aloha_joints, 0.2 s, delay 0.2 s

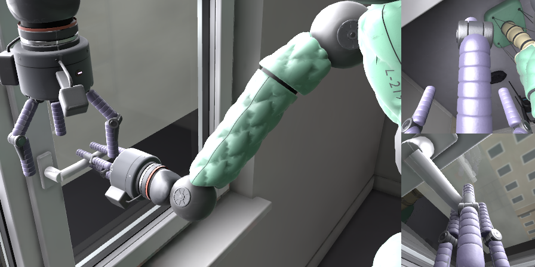R joints -32 37 56 64 33 -70 -122, 679 126 1273, 100 1 0, 0 -1 100, 25. L joints 2 11 0 91 -21 78 3, 492 308 1425, 0 0 -100, 0 -100 0, 102. Torso joints 465. Camera 53 625 1727, 52 -71 -47, -81 -59 0
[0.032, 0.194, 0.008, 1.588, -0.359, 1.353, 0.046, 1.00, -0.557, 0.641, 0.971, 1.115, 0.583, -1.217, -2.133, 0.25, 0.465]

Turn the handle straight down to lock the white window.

[0.033, 0.199, 0.008, 1.584, -0.359, 1.353, 0.045, 1.00, -0.541, 0.663, 0.974, 1.086, 0.561, -1.200, -2.002, 0.00, 0.465]
